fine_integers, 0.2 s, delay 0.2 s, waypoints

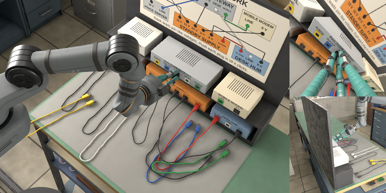R 677 -259 161, 94 -1 -35, 35 0 94, 14. Base. Camera -140 -737 1257, 48 36 -80, 64 -77 4
67687,-25875,16130,14687,14569,10131,1419,0,0,0

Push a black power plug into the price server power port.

67483,-25897,16159,14593,14615,10186,2490,2,35,2
